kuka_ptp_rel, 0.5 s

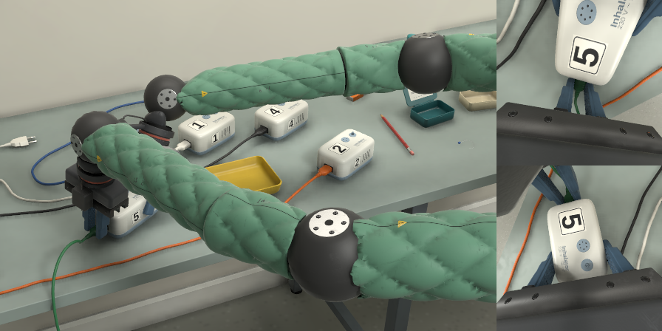R joints 76 9 -78 41 -80 63 -52, 1079 58 33, 14 55 -82, 97 -24 0, 75. L joints 80 15 -83 42 77 -77 -77, 1102 155 34, 16 -2 -99, -96 24 -16, 19. Torso joints 629. Camera 439 1069 927, 30 -77 -57, -93 -37 0

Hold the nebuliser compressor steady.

R: PTP_REL {A1 0.03, A2 -0.38, A3 0.00, A4 -0.48, A5 0.01, A6 -0.02, A7 -0.11}
R: GRIP(64.7)
L: PTP_REL {A1 0.12, A2 -0.29, A3 -0.50, A4 0.30, A5 0.26, A6 0.12, A7 0.65}
L: GRIP(0.0)
